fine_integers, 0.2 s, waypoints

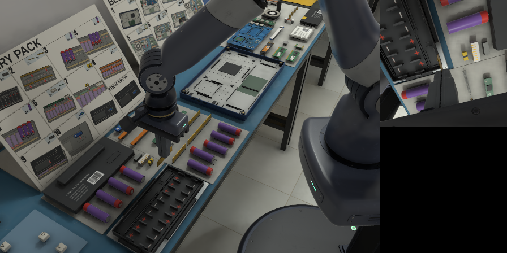R 509 -2 67, 0 0 -100, 83 -55 0, 0. Camera 464 591 687, -2 -74 -68, -100 4 -1
50925,-205,6694,-27686,-14834,12,0

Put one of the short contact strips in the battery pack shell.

51198,5326,6731,-27663,-14820,-27,0
